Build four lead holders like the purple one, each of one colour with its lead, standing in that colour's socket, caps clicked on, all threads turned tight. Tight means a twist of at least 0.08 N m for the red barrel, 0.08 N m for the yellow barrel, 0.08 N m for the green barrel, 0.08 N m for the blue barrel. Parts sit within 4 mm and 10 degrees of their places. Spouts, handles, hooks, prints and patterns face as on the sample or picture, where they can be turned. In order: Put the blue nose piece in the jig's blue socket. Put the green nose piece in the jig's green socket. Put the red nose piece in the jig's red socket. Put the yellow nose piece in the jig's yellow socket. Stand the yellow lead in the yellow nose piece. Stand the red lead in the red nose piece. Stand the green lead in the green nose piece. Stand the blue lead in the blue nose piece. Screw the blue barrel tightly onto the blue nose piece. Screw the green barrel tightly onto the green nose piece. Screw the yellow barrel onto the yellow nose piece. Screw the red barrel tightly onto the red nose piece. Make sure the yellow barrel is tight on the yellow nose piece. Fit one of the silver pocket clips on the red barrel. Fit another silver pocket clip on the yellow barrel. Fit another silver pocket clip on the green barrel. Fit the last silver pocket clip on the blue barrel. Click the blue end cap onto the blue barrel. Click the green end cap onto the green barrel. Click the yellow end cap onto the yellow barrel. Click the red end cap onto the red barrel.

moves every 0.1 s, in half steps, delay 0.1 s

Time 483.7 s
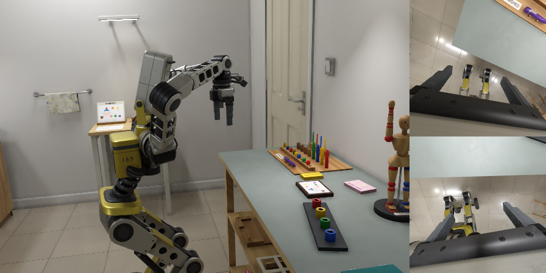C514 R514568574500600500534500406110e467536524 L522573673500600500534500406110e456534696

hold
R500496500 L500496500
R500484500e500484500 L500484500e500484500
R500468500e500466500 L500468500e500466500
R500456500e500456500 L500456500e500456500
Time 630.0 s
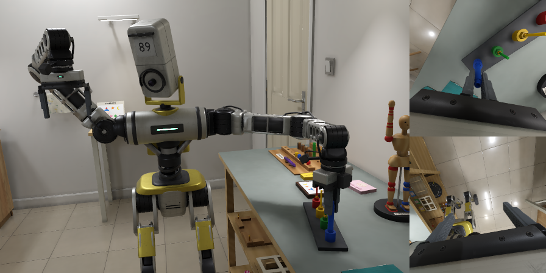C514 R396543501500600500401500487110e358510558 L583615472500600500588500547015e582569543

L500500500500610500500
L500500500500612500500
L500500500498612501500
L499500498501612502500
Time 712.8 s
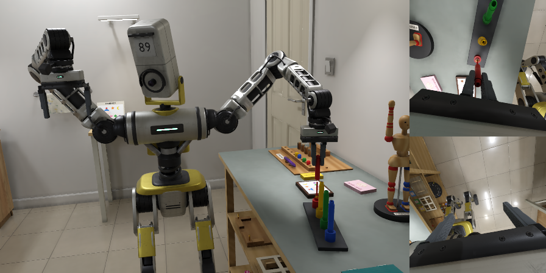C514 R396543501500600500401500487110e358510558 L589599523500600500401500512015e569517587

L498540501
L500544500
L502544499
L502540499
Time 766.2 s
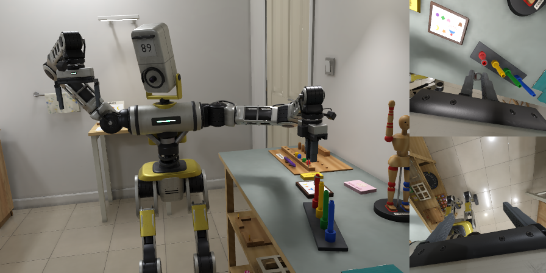C514 R391543541500600500401500487110e352511598 L585595526501600500523500403018e581569592

B538500500
B543500500
B538500500
B525500500
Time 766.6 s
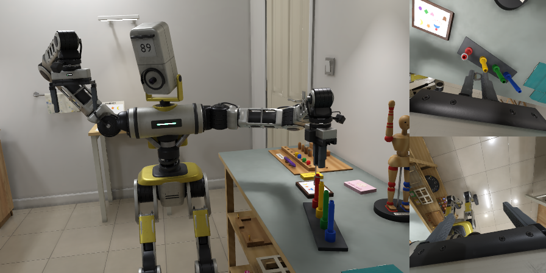C514 R393543525500600500401500487110e354511584 L587595510500600500523500403018e582569578

hold
hold
hold
hold
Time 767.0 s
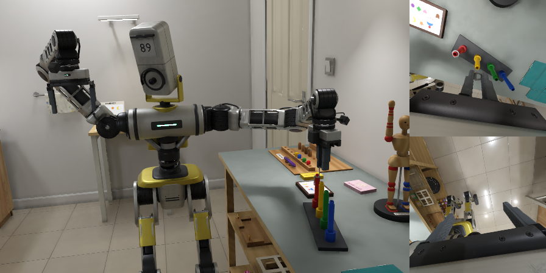C514 R394543522500600500401500487110e355511578 L588595507501600500523500403018e583569572

hold
hold
L500506500
L500512500
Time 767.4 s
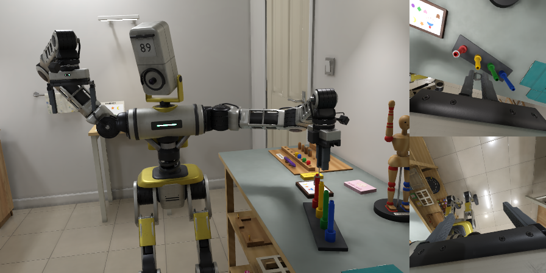C514 R394543522500600500401500487110e355511578 L588595507500600500523500403018e583569572

L498512501e505496509
L498510501e504492507
hold
hold
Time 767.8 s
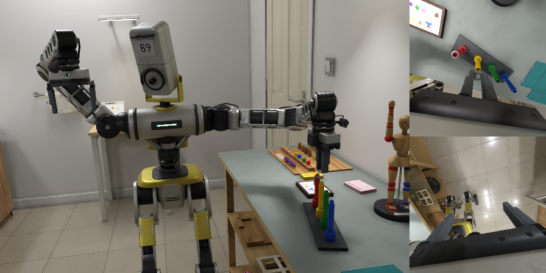C514 R394543521500600500401500487110e355511578 L587597507501600500523500403018e584568574

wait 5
L500502500
hold
hold
L500500503
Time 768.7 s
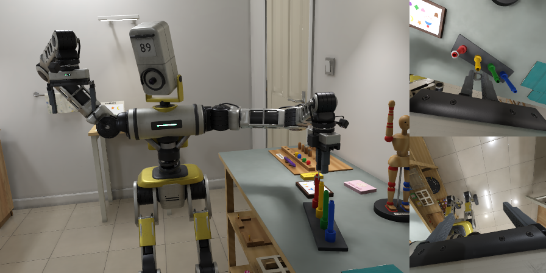C514 R394543521500600500401500487110e355510578 L587598506500600500523500403018e584568574

hold
L500500500
hold
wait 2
L500516497498502501500
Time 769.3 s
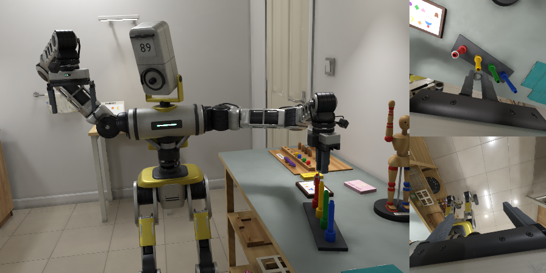C514 R394543521500600500401500487110e355510578 L587598507500600500523500403018e584568574

L499534496
L500542497
L500540500
L500532500
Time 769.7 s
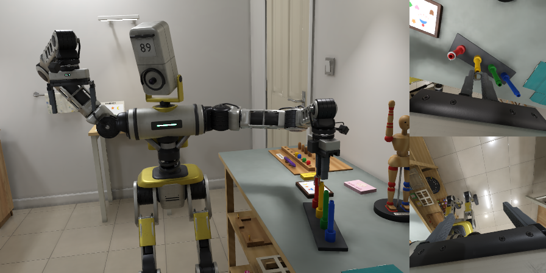C514 R394543521500600500401500487110e355510578 L587604506500600500522500402018e584570575

L500524500
L500520500
L500522500
L500518500
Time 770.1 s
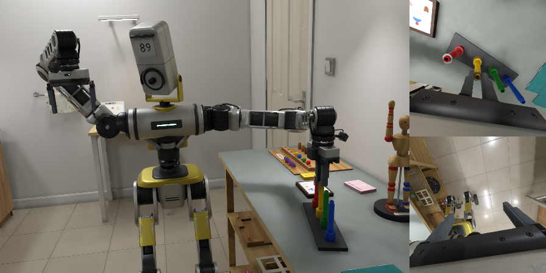C514 R393543522500600500401500487110e355510578 L587609506500600499522499402018e584571576

hold
L502512499503500500500
hold
hold
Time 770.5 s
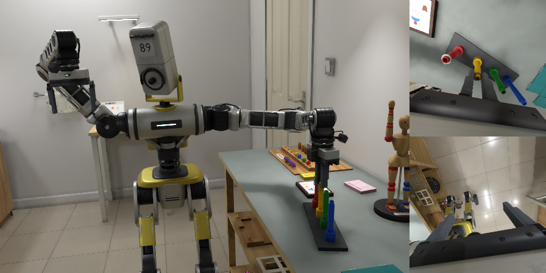C514 R393543522500600500401500487110e355510578 L587609506500600499522499402018e584572576

L501506502
L501502502500500500511
L500500500
hold
